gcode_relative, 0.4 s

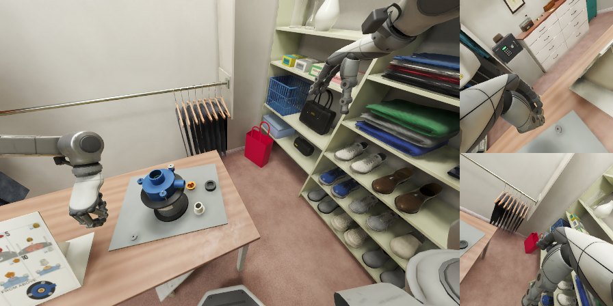R 499 -323 527, 0 0 -100, 100 0 0, 104, tips 9 -10 133, 25 112 135, 7 113 135, -11 113 131. L 420 372 214, 1 0 -100, 100 2 1, 15, tips 16 -34 134, 25 -65 134, 6 -67 135, -11 -47 60. Base. Camera 138 -11 699, 73 -10 -68, -13 -99 0

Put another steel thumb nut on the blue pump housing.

T1 G91 G1 X-0.5 Y0.0 Z0.2
T2 G91 G1 X44.6 Y-32.9 Z57.0 A-0.3 B0.2 C16.2 S0.9
